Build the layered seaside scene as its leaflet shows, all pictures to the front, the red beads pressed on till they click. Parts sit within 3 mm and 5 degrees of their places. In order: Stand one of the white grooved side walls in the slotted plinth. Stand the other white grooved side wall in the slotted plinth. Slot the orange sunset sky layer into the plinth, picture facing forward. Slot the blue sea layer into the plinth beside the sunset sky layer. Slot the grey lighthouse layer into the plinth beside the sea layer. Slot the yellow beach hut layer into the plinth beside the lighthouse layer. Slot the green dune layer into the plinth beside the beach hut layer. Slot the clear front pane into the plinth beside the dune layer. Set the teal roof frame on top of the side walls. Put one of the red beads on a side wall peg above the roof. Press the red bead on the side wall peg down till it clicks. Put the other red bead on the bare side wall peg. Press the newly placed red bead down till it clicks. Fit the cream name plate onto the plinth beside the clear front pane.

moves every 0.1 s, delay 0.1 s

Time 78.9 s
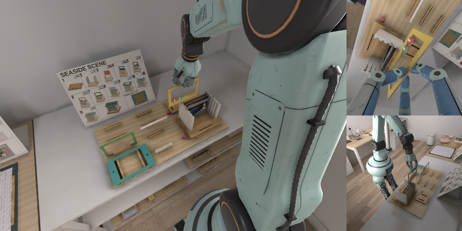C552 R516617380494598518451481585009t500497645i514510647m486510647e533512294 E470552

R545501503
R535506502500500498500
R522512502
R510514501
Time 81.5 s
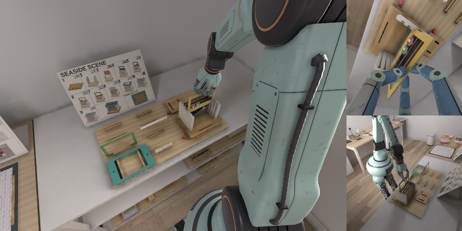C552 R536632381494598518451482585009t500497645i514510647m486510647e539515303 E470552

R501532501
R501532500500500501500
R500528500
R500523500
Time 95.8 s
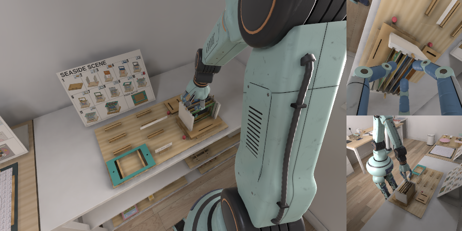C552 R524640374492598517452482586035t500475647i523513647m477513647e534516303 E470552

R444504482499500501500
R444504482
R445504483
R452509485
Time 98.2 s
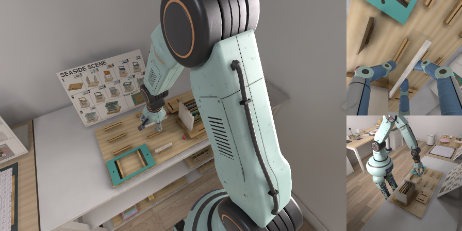C552 R480659360491598516452482586034t500476649i522513648m478513648e512525309 E470552

Rt500514496i492495499m508496498
Rt500515496
Rt500514496m503498499
Rt500509497m502498500
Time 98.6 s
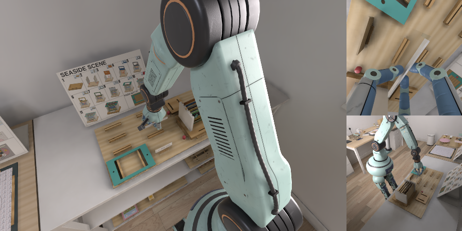C552 R480659360491598516452482586012t500492645i515509647m486509647e512525309 E470552

Rt500512495i498498499m502497500
Rt500514493i497495498m503494499
Ri496493498m504492498
Ri496490497m504490496
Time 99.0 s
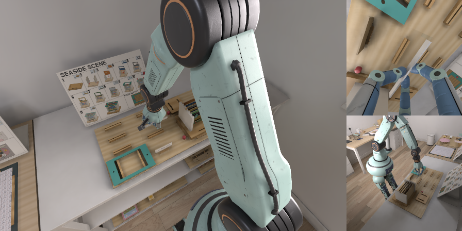C552 R480659360491598516452482586009t500497645i514511647m486511648e512525309 E470552

R500498500i495487496m504487495
R500490500i495485495m503486495
R500479500
R500465500
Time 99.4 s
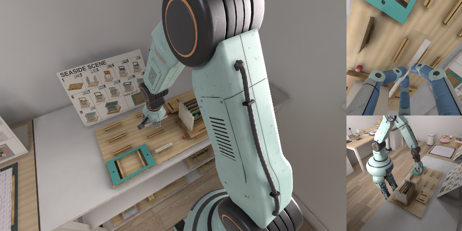C552 R480656360491598516452482586009t500496645i514509647m486509647e513524308 E470552

R500453500i499499499m501499499
R500446500i499498498m501498498
R502446500m502497498
R507450501i498492497m502492497
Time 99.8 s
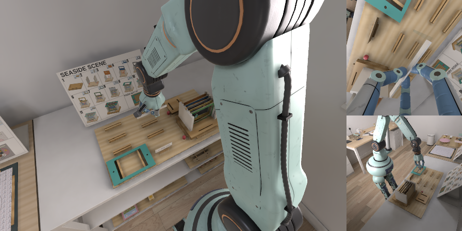C552 R480635360491598516452481586010t500498644i514512647m486512647e520516298 E470552

R514457503i497488496m503488496
R528471507500500499500i496486496m504486496
R543485510
R551493512500500498500
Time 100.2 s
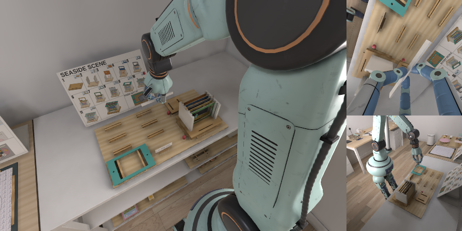C552 R487620362491598516452481586009t500497645i514511647m486511647e528511288 E470552

R555496512501500498500
R555497512501500498500
R554497512501500498500
R554497513501501498500
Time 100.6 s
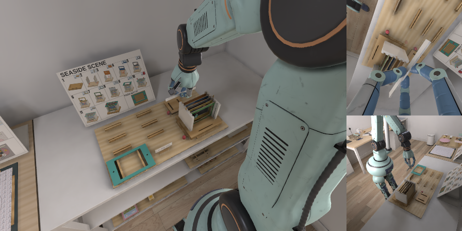C552 R513617367493598517451481585009t500496645i514510647m486510647e534509285 E470552

R553497512501501497500
R548500511
R541505509501500498500
R526512506
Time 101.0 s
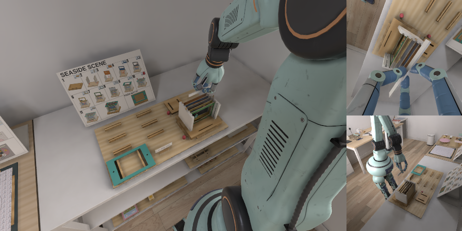C552 R533617371494598518452482586009t500496645i514510647m486510647e538509286 E470552

R511516503
R503511501
hold
hold
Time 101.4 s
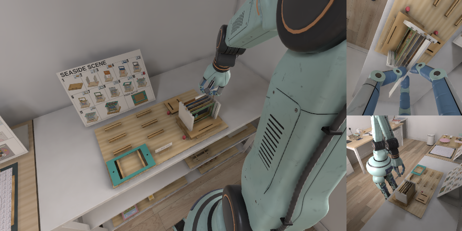C552 R540622373495598519452482585009t500496645i514510647m486510647e540510290 E470552

R499502500500500499500
R497505500
R497508500500500499500
R499508500
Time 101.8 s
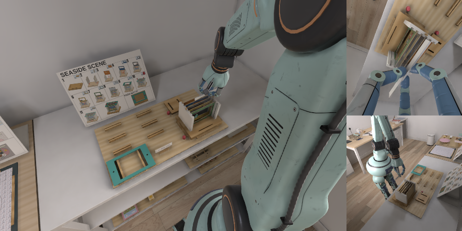C552 R539623373496598519451482585009t500496645i514510647m486510647e540510291 E470552

R499506499
R498505499
R499506500499500501500
R501508500
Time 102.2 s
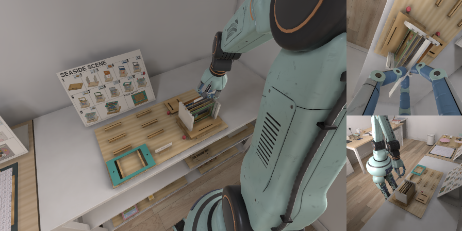C552 R539626373497598519451482585009t500496645i514510647m486510647e539511292 E470552

hold
hold
R500500500
hold
R500501501500500501500
